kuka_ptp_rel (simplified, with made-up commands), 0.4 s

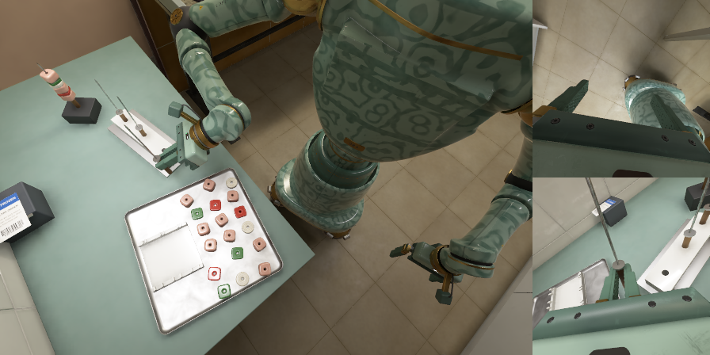R joints 41 61 -57 130 39 -123 -32, 492 -376 859, 67 -55 -50, -69 -71 -14, 11. L joints -8 34 -4 124 71 -120 62, 305 323 674, 0 0 -100, 0 -100 0, 110. Torso joints 246. Base. Camera 606 -28 1413, -37 -19 -91, -54 84 5

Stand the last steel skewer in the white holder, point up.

R: PTP_REL {A1 -3.50, A2 7.86, A3 -7.97, A4 4.38, A5 -16.86, A6 5.23, A7 -3.83}
R: GRIP(0.1)
